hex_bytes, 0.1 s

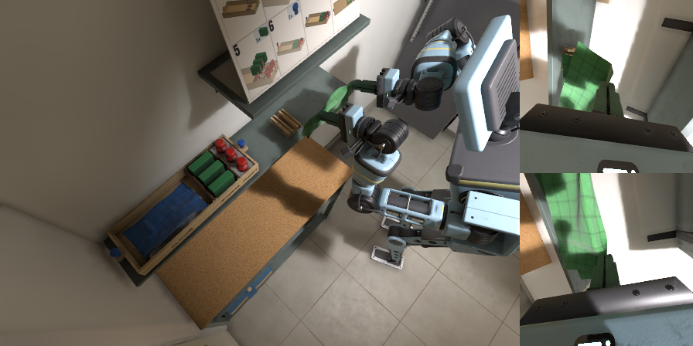R 277 723 662, -79 34 51, -24 -94 25, 2. L 161 724 546, -72 35 61, -26 -94 23, 2. Base. Camera 1978, -4 90 44, 100 4 0

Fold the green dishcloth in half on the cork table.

8088057FB7F77FB7F5FFF800800800800800800FFF800800800
